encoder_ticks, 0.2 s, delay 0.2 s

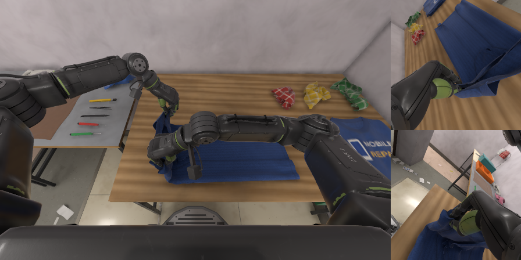R joints 63 20 -82 120 62 -55 7, 291 111 913, 1 14 -99, 0 99 14, 0, tips 15 34 124, 21 47 125, 5 46 125, -13 48 122, -27 49 109. L joints 86 35 -94 82 108 -63 -49, 511 114 911, 0 16 -99, -1 99 16, 0, tips 16 -44 125, 22 -57 126, 4 -50 126, -12 -47 122, -28 -49 109. Torso joints 423. Base. Head 0 55. Camera 96 1 1381, 57 0 -82, 0 -100 0
2769,2280,1111,3414,2748,1418,2129,0,15,34,124,21,47,125,5,46,125,-13,48,122,-27,49,109,3021,2448,976,2982,3275,1334,1493,0,16,-44,125,22,-57,126,4,-50,126,-12,-47,122,-28,-49,109,423,0,0,2048,2048,2673

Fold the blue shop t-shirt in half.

2764,2379,1124,3475,2784,1471,2088,0,20,73,104,18,25,113,5,36,118,-13,47,122,-28,50,109,3059,2377,943,2963,3267,1332,1555,0,21,-87,100,19,-32,115,5,-37,118,-12,-47,122,-27,-50,109,424,0,0,2048,2048,2673
